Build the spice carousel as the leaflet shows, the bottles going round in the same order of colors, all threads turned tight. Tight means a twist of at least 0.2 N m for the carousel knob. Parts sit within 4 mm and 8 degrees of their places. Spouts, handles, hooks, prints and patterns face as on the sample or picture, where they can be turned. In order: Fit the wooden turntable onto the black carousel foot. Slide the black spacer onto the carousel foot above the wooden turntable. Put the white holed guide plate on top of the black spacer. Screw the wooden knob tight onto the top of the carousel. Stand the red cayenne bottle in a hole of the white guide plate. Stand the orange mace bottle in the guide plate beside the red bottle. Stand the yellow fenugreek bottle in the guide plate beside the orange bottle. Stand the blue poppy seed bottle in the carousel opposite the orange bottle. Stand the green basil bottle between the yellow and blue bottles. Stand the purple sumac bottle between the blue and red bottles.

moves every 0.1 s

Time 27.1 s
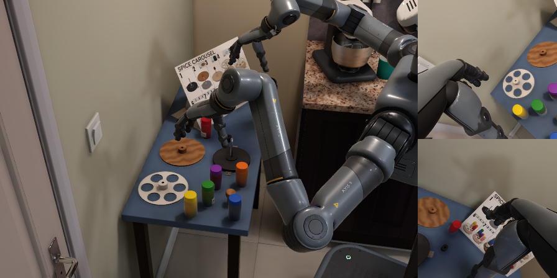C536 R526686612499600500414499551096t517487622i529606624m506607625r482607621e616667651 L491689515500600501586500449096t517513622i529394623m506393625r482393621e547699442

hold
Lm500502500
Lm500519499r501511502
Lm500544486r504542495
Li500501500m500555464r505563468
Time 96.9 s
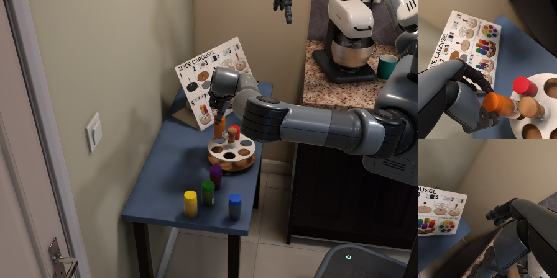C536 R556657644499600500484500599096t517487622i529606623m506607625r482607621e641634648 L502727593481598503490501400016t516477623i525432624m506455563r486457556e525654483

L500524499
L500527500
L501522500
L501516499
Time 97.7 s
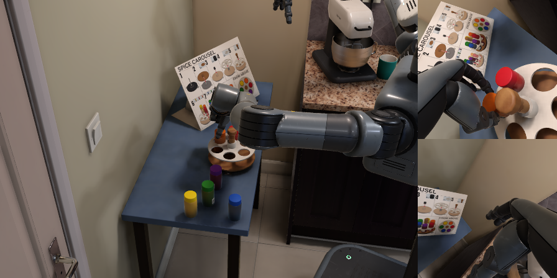C536 R556657644499600500484500599096t517487622i529606623m506607625r482607621e641634648 L503739592481598503490501400016t516477623i525432624m506455563r486457556e523660485

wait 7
L500501500t502490498i499509498
Lt499500500i500501500
Lt500501500i500499500
Lt500501500i500499500
Lt501501500i500498500
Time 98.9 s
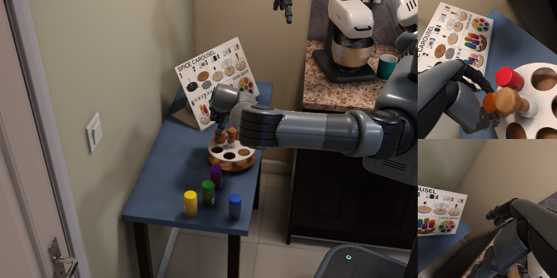C536 R556656644499600500484500599096t517487622i529606623m506607625r482607621e641634648 L502739592481598503489501401019t516479623i526431625m506455563r486457556e523661485

Lt500502500i500498500
Lt501505500i501494500m500501504r500501504
Lt501504500m500502507r500503506
L500499500t501502500i500497500m500502507r500503507
Lm500500506r500501506
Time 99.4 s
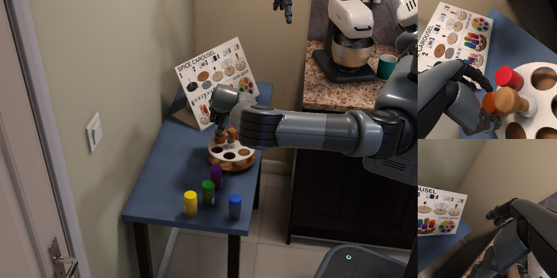C536 R556657644499600500484500599096t517487622i529606623m506607625r482607621e641635648 L502740592481598503489501401026t517483623i526424625m506457570r487460562e523661485

L500494500m500499505r500500504
L500484499r500500503
L497477491500497500500e505485488
L493476477500493501500r500500501
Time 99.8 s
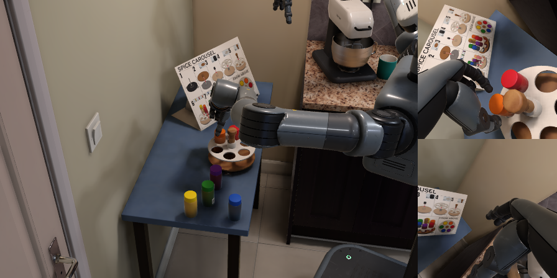C536 R556657644499600500484500599096t517487622i529606623m506607625r482607621e641635648 L502734591480598503491501400026t517483623i526425625m506456574r487460566e524657483

L490481464500491503500
L488490457500489503500
L487497455500488503500
L487501455499487503500
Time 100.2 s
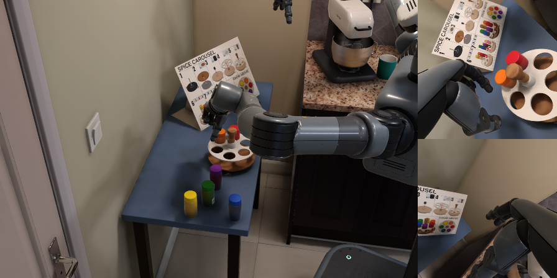C536 R556656644499600500484500599096t517487622i529606623m506607625r482607621e641635648 L496728574476597500507501400026t517483623i526425625m506456574r487460567e529655467

L487503454499487503500
L487504454499488503500
L487505454499488503500
L487505454499488503500
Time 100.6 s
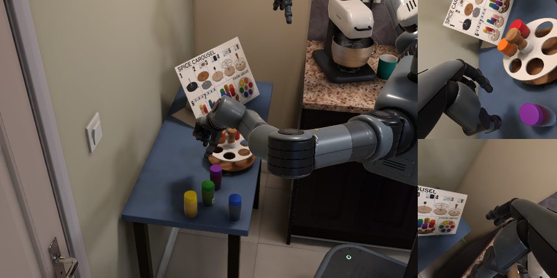C536 R556657644499600500484500599096t517487622i529606623m506607625r482607621e641635648 L490730553472596493525501403026t517483623i526425625m506456574r487460567e537656452

L487505455498488503500
L486505455498487503500
L486505456498487503500
L487506457498488503500
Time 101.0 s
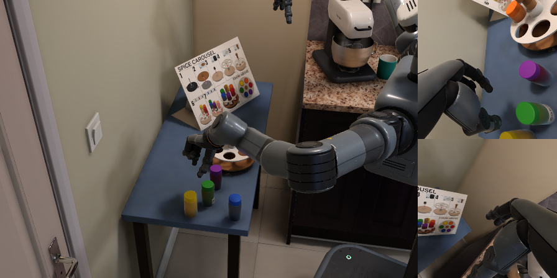C536 R556657644499600500484500599096t517487622i529606623m506607625r482607621e641635648 L485732536470595487541500409026t517483623i526425625m506456574r487460567e546656442

L489507462498490502500
L492507472499493502500
L495505483499495501500
L498503493
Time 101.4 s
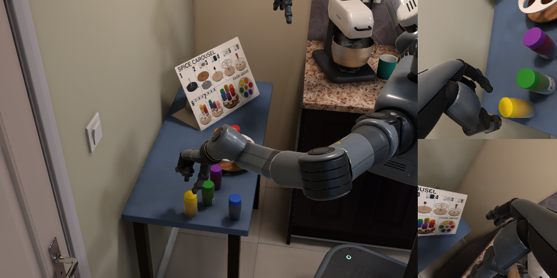C536 R556656644499600500484500599096t517487622i529606623m506607625r482607621e641635648 L480735520470593480553499415026t517483623i526425625m506456574r487460567e551656438

hold
hold
hold
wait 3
L500499501
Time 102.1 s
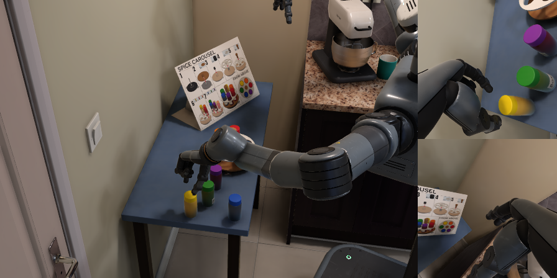C536 R556657644499600500484500599096t517487622i529606623m506607625r482607621e641635648 L480735520470593480554499416026t517483623i526425625m506456574r487460567e551656438

hold
hold
hold
L500506499t500502500i500497500
L500513499
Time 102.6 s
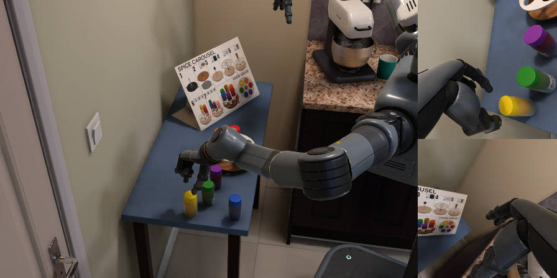C536 R556657644499600500484500599096t517487622i529606623m506607625r482607621e641635648 L480736520470593480553499416027t517483623i526424625m506456574r487460567e550656438

L500518500t500502500i500498500
L500519500
L500516500
L501511500e496500503
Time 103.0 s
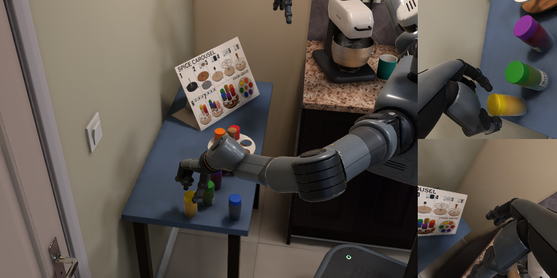C536 R556657644499600500484500599096t517487622i529606623m506607625r482607621e641635648 L480743520470593480553499416029t517485623i526422625m506456574r487460567e548658439

L501505500
L500501500
hold
hold
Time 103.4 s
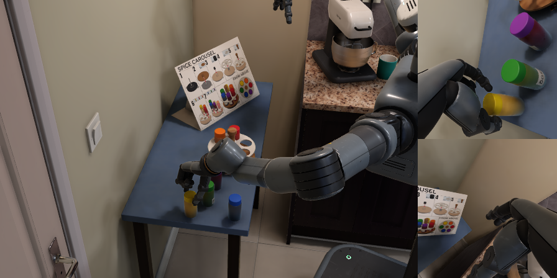C536 R556657644499600500484500599096t517487622i529606623m506607625r482607621e641634648 L480745520470593480553499416030t517485623i526422625m506456574r487460567e547658440

Lt500497500i500503500
Lt500494500i500505500
hold
Lt500496500i500505500
Lt500496500i500504500
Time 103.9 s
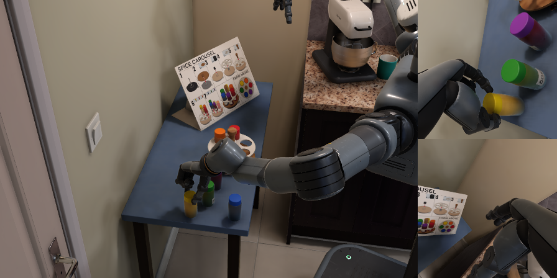C536 R556657644499600500484500599096t517487622i529606623m506607625r482607621e641634648 L481745520470593480553499416022t517480623i526427625m506456574r487460567e547658440

Li500504500
Lt500501500i500505500
Lt501495499i500506499r500500499
Lt501486497i499512497m500500497r500500497
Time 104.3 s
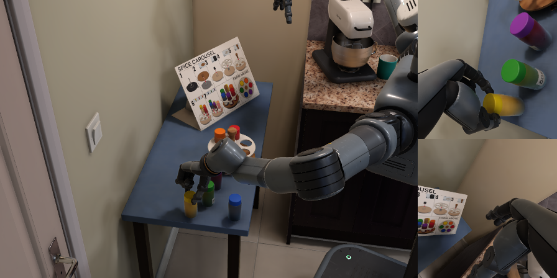C536 R556657644499600500484500599096t517487622i529606623m506607625r482607621e641634648 L481745520470593480553499416019t517479623i525431625m506456574r487460566e547658440

Lt502479495i499517495
L500498500m500500497r500500497
L500489500500501501500t503480495i498519494m500500497r500500497
L500477501500502501500m500500497r500500497
